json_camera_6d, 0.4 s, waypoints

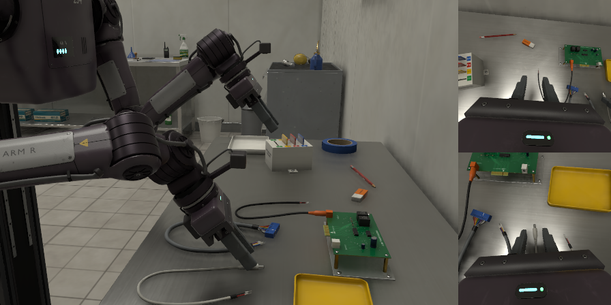R 29 168 688, 58 77 26, 5 28 -96, 32. L 97 -64 942, 61 78 14, -14 28 -95, 32. Camera 1201, 0 -96 -28
{"right": {"position": [0.029, 0.168, 0.688], "rotation": [0.810, -0.574, -0.124, 0.051, 0.279, -0.959], "gripper": 0.032}, "left": {"position": [0.097, -0.064, 0.942], "rotation": [0.783, -0.557, -0.278, -0.140, 0.277, -0.951], "gripper": 0.032}}

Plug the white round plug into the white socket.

{"right": {"position": [0.032, 0.178, 0.691], "rotation": [0.808, -0.576, -0.124, 0.051, 0.279, -0.959], "gripper": 0.032}, "left": {"position": [0.096, -0.064, 0.942], "rotation": [0.783, -0.557, -0.277, -0.140, 0.276, -0.951], "gripper": 0.032}}
